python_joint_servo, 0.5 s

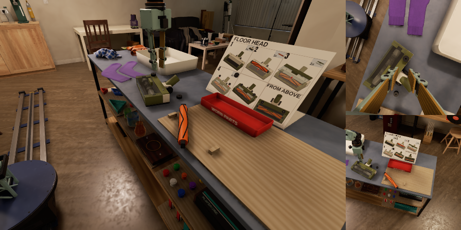R joints 14 50 84 -1 45 63, 902 -218 133, 1 -1 -100, 97 24 1, 38. Torso joints 143. Base. Camera 486 -966 391, 47 68 -56, 83 -56 1
arm.servo_j([0.242, 0.880, 1.472, -0.012, 0.778, 1.092])
arm.gripper.move(0.038)
torso.move(0.143)
base.move(0.000, 0.000, 0.000)

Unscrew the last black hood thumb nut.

arm.servo_j([0.198, 0.862, 1.506, 0.008, 0.776, 1.071])
